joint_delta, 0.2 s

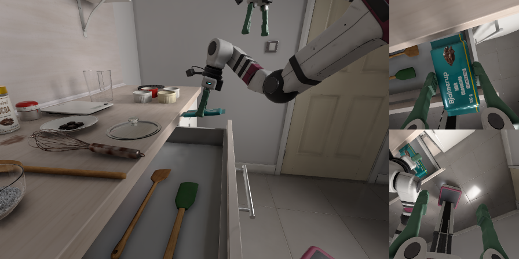R joints 106 1 17 -157 115 -153, 525 45 444, 0 0 -100, 0 -100 0, 100. L joints 42 7 76 -4 -108 -129, 552 276 173, 17 20 -97, 70 -71 -3, 75. Torso joints 803. Camera 30 686 356, 75 -55 -37, -59 -81 0

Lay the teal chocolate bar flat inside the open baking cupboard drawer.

R503500493500496499500 L478503474514539507495
